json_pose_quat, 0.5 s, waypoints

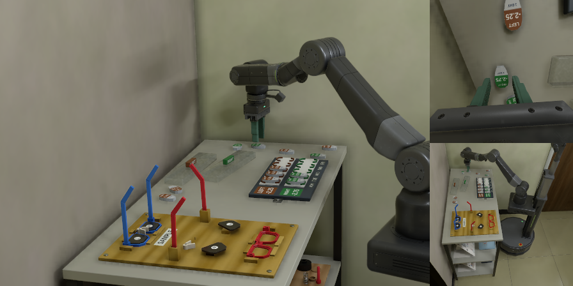R 714 -278 40, 0 0 -100, -12 99 0, 40. Base. Camera -450 1749 720, 53 -80 -29, -84 -54 -4
{"arm": {"position": [0.714, -0.278, 0.040], "rotation": [0.002, 0.059, -0.998, 0.000], "gripper": 0.040}, "base": [0.000, 0.000, 0.000]}

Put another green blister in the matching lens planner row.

{"arm": {"position": [0.714, -0.278, 0.015], "rotation": [0.002, 0.065, -0.998, -0.001]}}
